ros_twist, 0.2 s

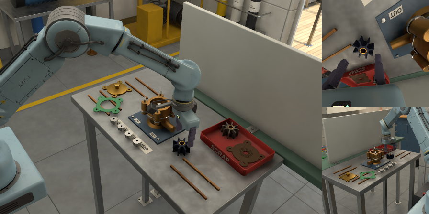R 573 -277 66, 0 0 -100, 28 96 0, 68. Base. Camera 31 -811 717, 52 61 -60, 78 -63 4

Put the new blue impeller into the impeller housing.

twist: {linear: {x: 0.000, y: 0.002, z: -0.013}, angular: {x: 0.00, y: 0.00, z: 0.00}}
gripper: {position: 0.068}
cmd_vel: {linear: {x: 0.000, y: 0.000}, angular: {z: 0.00}}
